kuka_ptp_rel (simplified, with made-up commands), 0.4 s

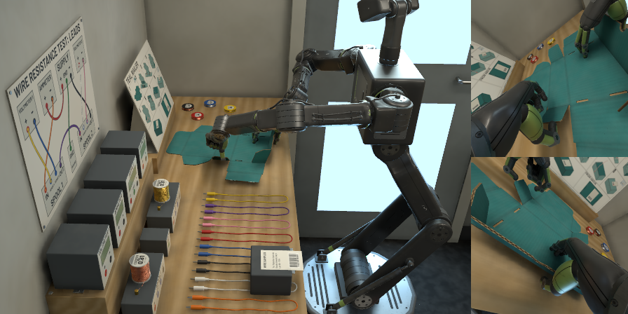R joints 63 52 -91 130 25 -84 92, 398 -173 14, 0 -1 -100, 99 -13 0, 63, tips 13 22 123, 21 104 124, 4 95 122, -12 107 122, -29 104 102. L joints 92 10 -124 57 -25 35 114, 582 -24 41, 3 -10 -99, -23 97 -10, 30, tips 15 -16 107, 16 -77 108, 6 -43 74, -9 -41 66, -21 -39 59. Torso joints 448. Base. Camera 488 1630 1051, 2 -85 -53, -100 -2 0

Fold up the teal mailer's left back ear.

R: PTP_REL {A1 -0.09, A2 -0.27, A3 -0.02, A4 -0.28, A5 -0.07, A6 0.00, A7 0.01}
R: GRIP(61.6)
R: SET_middle({middle_x -0.3, middle_y 4.2, middle_z -1.3})
L: PTP_REL {A1 0.17, A2 -1.24, A3 1.29, A4 0.39, A5 0.56, A6 -1.61, A7 0.60}
L: GRIP(25.5)
L: SET_thumb({thumb_x 0.9, thumb_y -0.5, thumb_z -0.4})
SET_base({forward 0.0, left -0.1, turn_left -0.06})
